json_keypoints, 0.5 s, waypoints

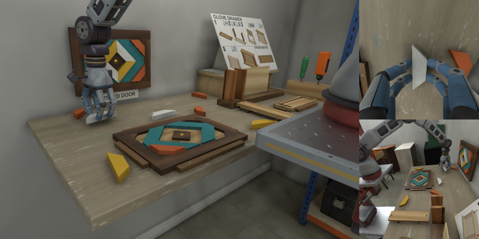R 879 245 32, 1 0 -100, 98 21 1, 28, tips 19 -20 147, 18 24 147, -18 21 147, -18 -22 147. Camera 158 526 287, 71 -62 -34, -64 -76 4
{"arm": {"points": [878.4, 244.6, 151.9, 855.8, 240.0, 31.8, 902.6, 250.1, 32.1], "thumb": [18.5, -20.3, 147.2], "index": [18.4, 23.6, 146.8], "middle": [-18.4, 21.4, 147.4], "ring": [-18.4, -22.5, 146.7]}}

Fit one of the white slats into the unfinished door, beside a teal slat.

{"arm": {"points": [852.9, 226.6, 186.4, 840.0, 220.5, 66.3, 867.5, 234.1, 66.6], "thumb": [18.5, -7.0, 143.1], "index": [18.4, 6.3, 141.7], "middle": [-18.4, 5.2, 141.1], "ring": [-18.4, -6.3, 141.5]}}
